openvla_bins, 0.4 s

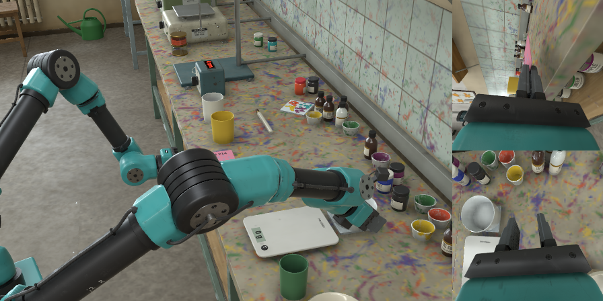R 339 159 1294, 70 42 58, 39 46 -80, 34. L -98 36 1737, 97 -11 21, -1 87 49, 1. Camera 948, -4 -86 -50

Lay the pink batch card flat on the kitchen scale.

128 128 128 128 128 128 93 150 116 91 128 130 135 0
